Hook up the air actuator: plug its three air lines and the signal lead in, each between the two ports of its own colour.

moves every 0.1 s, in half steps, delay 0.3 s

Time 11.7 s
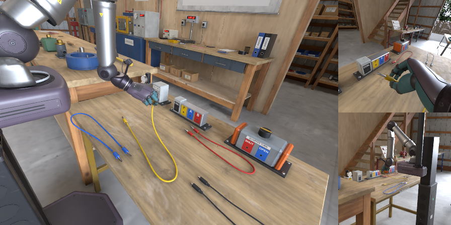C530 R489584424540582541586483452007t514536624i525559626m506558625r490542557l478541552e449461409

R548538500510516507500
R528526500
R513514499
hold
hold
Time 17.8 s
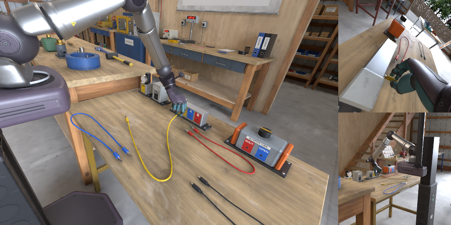C530 R521603436504600503566500425006t514537624i524559626m504557625r490543556l478541551e469483405

R511496520
R511496523
R514496523
R516496524
R517496525
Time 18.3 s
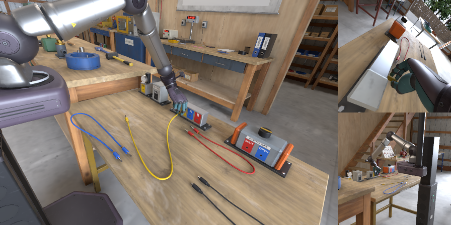C530 R522603437504600502566499425006t511537623i524560626m503557625r490543556l478541551e469485406

R516498524
hold
R506496517
hold
hold
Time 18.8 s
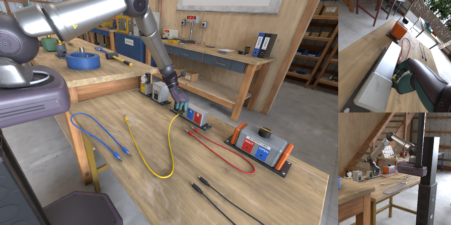C530 R524602439504600502566499424006t510538623i524560626m503558625r490543556l478541551e470487407

R501498510
R499498504
R494498497
R492500494
R492500494
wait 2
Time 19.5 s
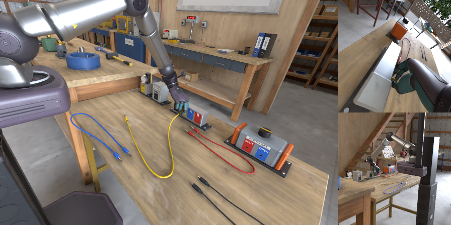C530 R524602439504600503566499425006t511538623i525560626m503558625r490543556l478541551e469486407

R494500497t507532484m501485492
R496498499t505523490i496486495m501489495r500499502l500500501
Rt503505498i498497498m502499499r500499504l501499504
R496496499t503492501i499504500m502507501r500497507l500499505
R494486497t503490501i499505499m502508501r500498508l500499504
R492474494t502489501i499505499m501508500
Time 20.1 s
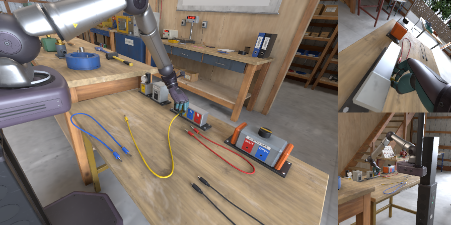C530 R524602439505600503566499425006t512537623i525560626m504557624r490542557l478541552e469485406

R479454487503498494500t500495500m501504500l500500502
R465440479508492486500i500501500m500501500e460424489
R452438475517484469500m500499500
R443446472525478455500t500501500l501499502
R436458473530474445500
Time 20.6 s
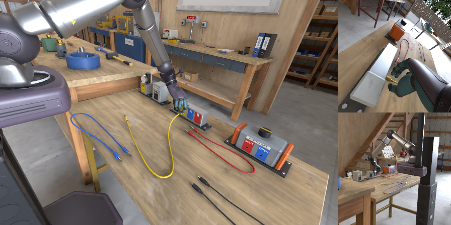C530 R521597438506600505567499426024t515527624i523566625m506567625r490540565l478540557e468481405

R429464472531472443500e435462534
R421470472525468443500e458492537
R414470473518462448500
R405472476501456467500
R400472479483452492500
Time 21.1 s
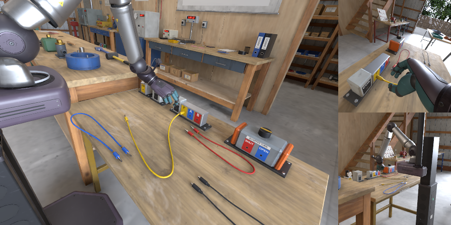C530 R507585431542586529578482440022t515528624i523566625m506566625r490540566l479539559e450463410

R408476479466454514500
R418484480458458528500
R425494484455460537500
R425500487456460538500
R419508487460454537500
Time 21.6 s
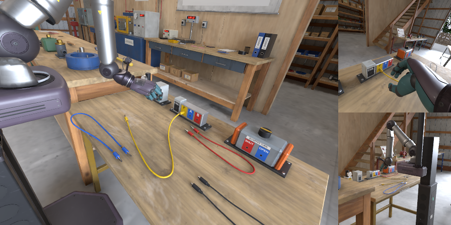C530 R488580427538586534591472470022t515528624i523566625m506566625r490540566l479539559e443459411

R412520486465450533500
R407544483472442523500
R404566483483440514500
R428578487494452506500
R459576493500470503500
